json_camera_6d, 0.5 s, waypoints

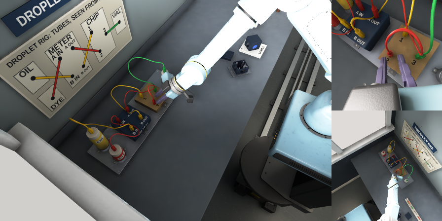R -27 -42 770, -68 50 54, -20 -83 52, 22. Camera 1545, -6 -52 -85
{"arm": {"position": [-0.027, -0.042, 0.770], "rotation": [-0.705, -0.246, -0.665, -0.197, -0.833, 0.517], "gripper": 0.022}}

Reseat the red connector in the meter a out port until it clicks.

{"arm": {"position": [0.086, -0.119, 0.690], "rotation": [-0.704, -0.246, -0.666, -0.198, -0.833, 0.517], "gripper": 0.022}}
